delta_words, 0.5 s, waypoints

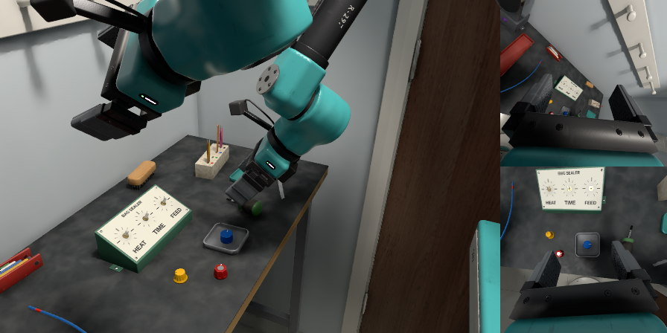R -6 395 653, -63 77 13, 21 0 98, 85. L -144 135 417, -75 47 47, 10 -62 78, 94. Camera 542, 1 49 87, 100 -1 0

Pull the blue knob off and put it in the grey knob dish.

done
